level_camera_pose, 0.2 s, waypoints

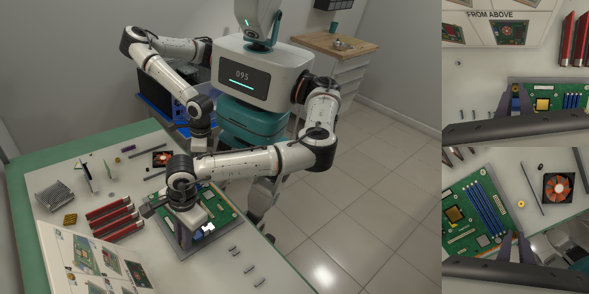R -33 643 659, 0 100 0, -2 0 100, 16. L -55 644 385, 0 100 -1, -71 1 70, 17. Base. Camera 703, 4 63 78, 100 -7 0
R492661415500600500498500600016 L486661346500600499429501570017 B500500500

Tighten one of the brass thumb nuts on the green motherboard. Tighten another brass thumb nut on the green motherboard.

R492661415500600500527500596031 L486661346501600499453501588031
